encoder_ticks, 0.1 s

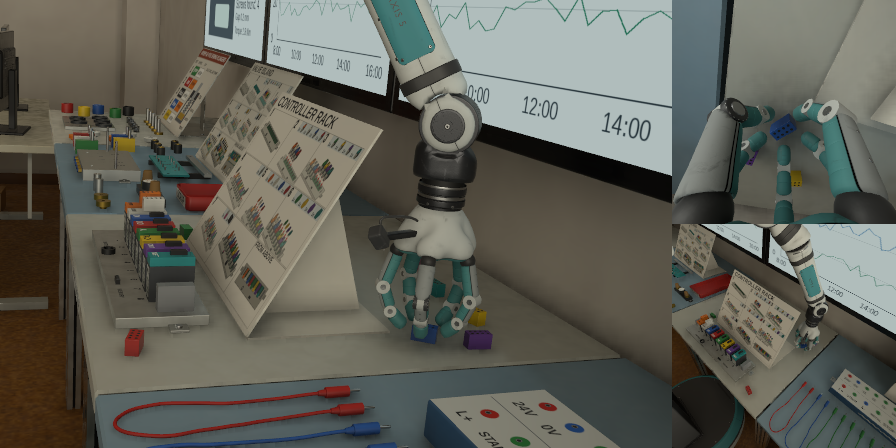R joints 31 94 55 0 31 -88, 567 -308 809, 0 1 -100, 55 83 0, 46, tips 0 -31 146, 29 -9 147, 18 25 146, -18 25 147, -29 -10 147. Torso joints 983. Base. Camera 124 -1185 1160, 32 92 -24, 95 -31 9
2405,3118,2671,2053,2405,1043,46,0,-31,146,29,-9,147,18,25,146,-18,25,147,-29,-10,147,983,0,0,2048

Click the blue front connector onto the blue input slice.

2406,3130,2657,2053,2404,1043,46,0,-31,146,30,-9,147,18,25,146,-18,25,147,-29,-10,147,983,0,0,2048
